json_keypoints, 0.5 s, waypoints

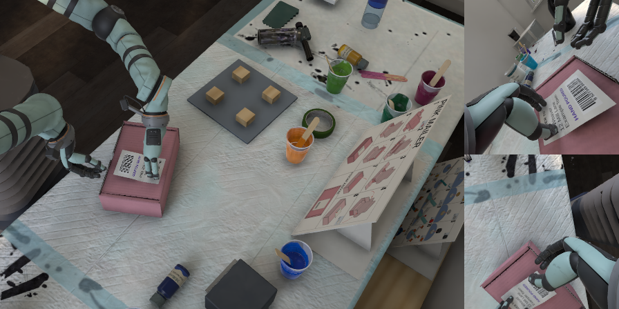R 462 -57 132, 81 22 -54, -52 -15 -84, 18, tips 13 24 104, 18 55 105, 3 55 105. L 558 28 88, 2 -4 -100, -41 91 -5, 36, tips 13 -15 105, 18 -63 105, 3 -64 105. Base. Camera 932 -523 1089, -17 54 -82, 93 36 5
{"right": {"points": [364.9, -83.3, 197.0, 471.9, -53.9, 147.5, 452.0, -59.5, 115.7], "thumb": [12.5, 24.2, 104.1], "index": [17.9, 54.8, 105.3], "middle": [3.3, 54.8, 104.9]}, "left": {"points": [556.1, 32.5, 208.2, 546.9, 53.2, 87.0, 569.8, 2.0, 89.6], "thumb": [12.5, -15.0, 104.5], "index": [18.1, -63.4, 105.4], "middle": [3.3, -63.9, 105.2]}, "base": [0.0, 0.0, 0.000]}

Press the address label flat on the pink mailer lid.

{"right": {"points": [390.3, -142.7, 212.9, 497.1, -113.7, 162.8, 477.3, -119.3, 131.4], "thumb": [13.0, 24.1, 104.5], "index": [18.0, 55.0, 105.3], "middle": [3.3, 54.1, 105.0]}, "left": {"points": [556.1, 33.5, 200.5, 547.1, 53.5, 79.2, 570.2, 1.8, 82.2], "thumb": [10.8, -14.7, 104.9], "index": [18.1, -63.5, 105.4]}, "base": [-0.2, 0.1, 0.000]}
